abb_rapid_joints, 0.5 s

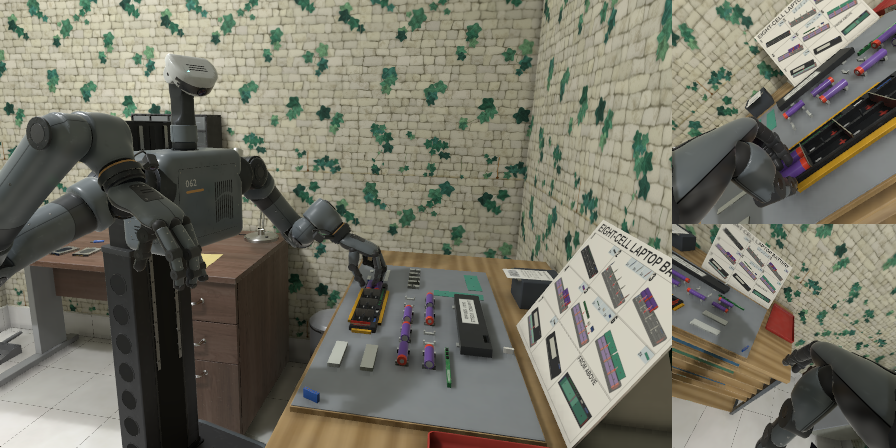R joints -13 66 50 119 -102 96 -172, 399 -404 237, 0 -1 -100, 100 -1 0, 96, tips 17 -13 122, 29 106 123, 6 107 125, -18 107 121. L joints 7 45 -34 137 -3 -91 66, 487 201 42, 17 6 -98, -95 -27 -18, 17, tips 17 -28 123, 25 -61 124, 6 -62 124, -13 -42 56. Torso joints 601. Base. Camera 922 -881 461, -43 87 -22, 89 45 2
T_ROB_R: MoveAbsJ [-12.9,66.3,50.3,119.3,-102.0,95.7,-172.1], vmax, fine, tool0;
T_ROB_R: g_MoveTo 96.0;
T_ROB_R: Set_thumb [16.9,-12.7,121.9];
T_ROB_R: Set_index [29.1,106.0,123.5];
T_ROB_R: Set_middle [5.6,107.0,124.6];
T_ROB_R: Set_ring [-18.0,106.8,121.1];
T_ROB_L: MoveAbsJ [6.7,44.6,-34.4,136.6,-2.7,-91.0,65.8], vmax, fine, tool0;
T_ROB_L: g_MoveTo 16.9;
T_ROB_L: Set_thumb [16.7,-27.9,123.4];
T_ROB_L: Set_index [24.7,-60.7,124.4];
T_ROB_L: Set_middle [5.6,-61.8,124.5];
T_ROB_L: Set_ring [-13.4,-41.6,56.4];
Set_torso [600.9];
Set_base [0.0,0.0,0.0];

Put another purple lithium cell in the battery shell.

T_ROB_R: Set_thumb [16.8,-12.7,121.9];
T_ROB_R: Set_index [29.1,105.9,123.5];
T_ROB_L: MoveAbsJ [8.1,44.3,-33.1,137.8,-1.0,-93.5,64.7], vmax, fine, tool0;
T_ROB_L: g_MoveTo 23.8;
T_ROB_L: Set_thumb [16.7,-26.9,123.4];
T_ROB_L: Set_index [25.1,-67.4,124.8];
T_ROB_L: Set_middle [5.6,-66.8,124.5];
T_ROB_L: Set_ring [-13.4,-40.6,61.4];
Set_base [0.1,0.0,0.0];
